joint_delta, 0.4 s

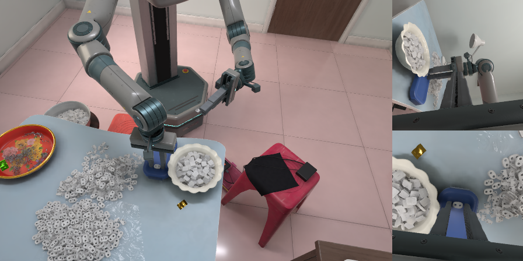R joints 76 43 -78 52 80 -86 53, 739 -495 37, 0 0 -100, -71 -71 0, 30. L joints 47 -7 -42 63 -83 35 -157, 728 -298 181, 26 -97 0, 0 0 100, 2. Torso joints 588. Camera 1125 -659 775, -46 39 -80, 59 80 5

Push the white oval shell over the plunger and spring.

R499500500501500500500470 L500500500500500500500498
